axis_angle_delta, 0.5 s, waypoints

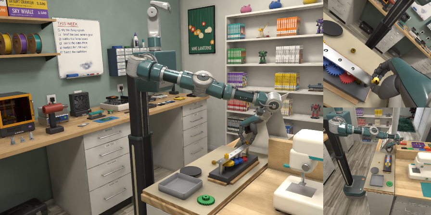R 566 17 117, -1 0 -100, -100 7 1, 13, tips 17 34 124, 24 61 125, 6 62 125, -10 43 56, -22 42 51. Base. Camera 990 -1192 550, -59 78 -20, 80 60 -5

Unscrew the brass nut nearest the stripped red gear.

position: -0.2 0.1 0.1; rotation: 0.01 0.06 1.00 4.9; gripper: 0.1; thumb: -0.1 0.4 -0.2; index: 0.0 -0.3 -0.1; middle: 0.0 -0.3 -0.1; ring: 0.0 -0.1 0.0; little: 0.1 -0.1 0.0
base: 0.0 0.0 0.0
